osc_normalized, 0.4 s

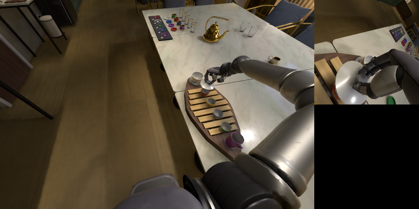R 535 -431 177, 0 0 -100, 98 22 0, 13, tips 13 24 105, 18 50 105, 4 51 105, -9 34 56. Base. Head -15 55. Camera 122 -20 672, 55 -15 -82, -26 -97 0

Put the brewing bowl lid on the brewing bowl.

[0.002, 0.000, -0.002, 0.000, 0.000, 0.000, 1.00, 0.000, 0.000, 0.000, 0.000, 0.000, 0.000, 0.000, 0.000, 0.000, 0.000, 0.000, 0.000, 0.623, 0.029, -0.052, 0.000, 0.000]
